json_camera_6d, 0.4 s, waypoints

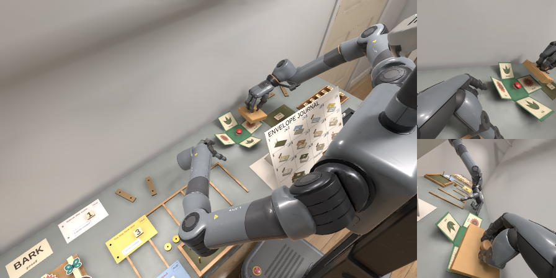R 214 -142 1228, -20 74 64, -90 12 -43, 15, tips 16 29 123, 25 61 125, 6 61 124, -14 43 56. L 37 54 1149, 76 23 60, 44 48 -75, 70, tips 17 12 122, 29 -104 124, 6 -44 75, -13 -40 67. Base. Camera 964, -2 -64 -77
{"right": {"position": [0.214, -0.142, 1.228], "rotation": [0.397, 0.657, -0.641, -0.895, 0.123, -0.428], "gripper": 0.015, "thumb": [0.016, 0.029, 0.123], "index": [0.025, 0.061, 0.125], "middle": [0.006, 0.061, 0.124], "ring": [-0.014, 0.043, 0.056]}, "left": {"position": [0.037, 0.054, 1.149], "rotation": [0.467, -0.844, -0.265, 0.445, 0.483, -0.754], "gripper": 0.070, "thumb": [0.017, 0.012, 0.122], "index": [0.029, -0.104, 0.124], "middle": [0.006, -0.044, 0.075], "ring": [-0.013, -0.040, 0.067]}, "base": [0.000, 0.000, 0.000]}

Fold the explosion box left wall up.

{"right": {"position": [0.216, -0.121, 1.243], "rotation": [0.423, 0.650, -0.632, -0.884, 0.141, -0.446], "gripper": 0.000, "thumb": [0.019, 0.050, 0.116], "index": [0.024, 0.046, 0.120], "middle": [0.006, 0.054, 0.121], "ring": [-0.013, 0.043, 0.056]}, "left": {"position": [0.047, 0.049, 1.154], "rotation": [0.467, -0.844, -0.265, 0.445, 0.483, -0.754], "gripper": 0.070, "thumb": [0.017, 0.013, 0.122], "index": [0.029, -0.105, 0.124], "middle": [0.006, -0.044, 0.075], "ring": [-0.013, -0.041, 0.067]}, "base": [0.000, 0.000, 0.000]}
